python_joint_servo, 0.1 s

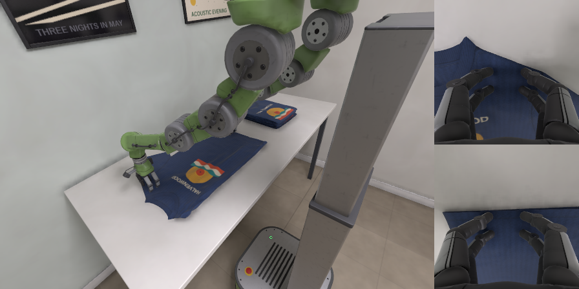R joints 11 31 14 33 153 92 -38, 593 -294 17, 0 0 -100, -100 1 0, 46, tips 19 -31 147, 18 31 146, -18 31 147, -18 -31 147. L joints 12 34 12 31 153 91 -39, 596 306 16, 0 0 -100, 100 0 0, 46, tips 19 31 146, 18 -31 146, -18 -31 146, -18 31 146. Torso joints 823. Base. Camera -136 570 694, 57 -59 -57, -75 -65 -8
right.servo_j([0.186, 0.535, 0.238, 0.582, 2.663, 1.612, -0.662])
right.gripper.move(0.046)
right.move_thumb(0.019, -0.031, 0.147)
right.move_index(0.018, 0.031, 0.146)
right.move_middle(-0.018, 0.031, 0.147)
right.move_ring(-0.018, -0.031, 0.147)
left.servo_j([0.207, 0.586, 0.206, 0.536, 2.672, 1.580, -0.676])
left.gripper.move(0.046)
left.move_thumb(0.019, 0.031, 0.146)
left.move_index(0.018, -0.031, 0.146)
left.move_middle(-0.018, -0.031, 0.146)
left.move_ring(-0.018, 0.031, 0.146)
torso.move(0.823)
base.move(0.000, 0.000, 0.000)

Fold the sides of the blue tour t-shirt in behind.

right.servo_j([0.187, 0.523, 0.243, 0.589, 2.662, 1.613, -0.664])
right.gripper.move(0.007)
right.move_thumb(0.019, -0.011, 0.141)
right.move_index(0.018, 0.004, 0.137)
right.move_middle(-0.018, 0.004, 0.138)
right.move_ring(-0.018, -0.004, 0.138)
left.servo_j([0.208, 0.570, 0.217, 0.547, 2.669, 1.587, -0.681])
left.gripper.move(0.000)
left.move_thumb(0.019, 0.005, 0.137)
left.move_index(0.018, 0.005, 0.132)
left.move_middle(-0.018, 0.005, 0.132)
left.move_ring(-0.018, -0.006, 0.132)
